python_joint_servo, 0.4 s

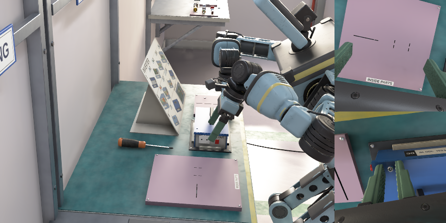R joints 120 29 -83 124 -87 97 -91, 378 -82 70, 0 -1 -100, -12 99 -1, 17. L joints 146 79 -90 132 -90 90 53, 436 346 186, 43 0 -90, 0 -100 0, 110. Torso joints 351. Base. Camera 482 1750 877, 6 -91 -41, -100 -8 3
right.servo_j([2.090, 0.501, -1.448, 2.173, -1.520, 1.689, -1.590])
right.gripper.move(0.017)
left.servo_j([2.547, 1.379, -1.572, 2.307, -1.579, 1.570, 0.926])
left.gripper.move(0.110)
torso.move(0.351)
base.move(0.000, 0.000, 0.000)

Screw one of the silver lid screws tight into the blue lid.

right.servo_j([2.082, 0.501, -1.436, 2.176, -1.526, 1.700, -2.516])
right.gripper.move(0.000)
left.servo_j([2.548, 1.378, -1.570, 2.307, -1.577, 1.572, 0.926])
